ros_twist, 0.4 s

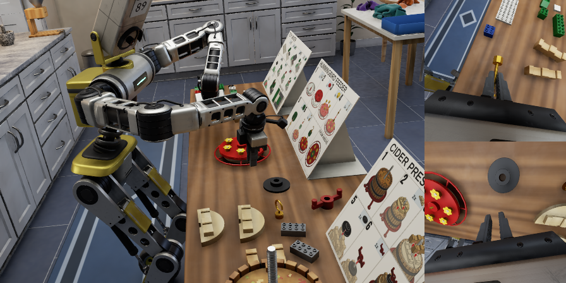R 495 -147 881, -11 17 -98, 45 -87 -20, 16. L 266 265 862, -21 57 -79, 93 37 2, 7. Base. Camera 688 -1250 1506, -24 86 -44, 97 22 -10

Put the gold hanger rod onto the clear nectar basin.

right_twist: {linear: {x: 0.012, y: 0.207, z: -0.040}, angular: {x: 0.50, y: 0.26, z: 0.30}}
right_gripper: {position: 0.016}
left_twist: {linear: {x: 0.068, y: -0.089, z: 0.039}, angular: {x: -0.57, y: -0.40, z: 0.16}}
left_gripper: {position: 0.000}
cmd_vel: {linear: {x: 0.000, y: 0.000}, angular: {z: 0.000}}
